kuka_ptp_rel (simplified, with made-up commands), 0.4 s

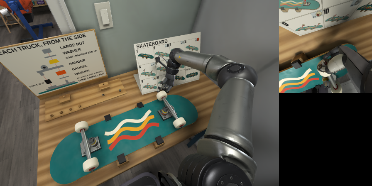R joints 110 58 44 68 132 84 -107, 457 -311 104, -33 82 -48, -3 -51 -86, 14, tips 12 21 104, 12 58 105, 6 37 62, -8 34 56. Torso joints 789. Base. Head -25 52. Camera 119 -34 635, 56 -26 -79, -42 -91 0

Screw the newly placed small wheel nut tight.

PTP_REL {A1 -8.52, A2 -1.53, A3 3.96, A4 -9.78, A5 10.48, A6 5.62, A7 -9.77}
GRIP(14.2)
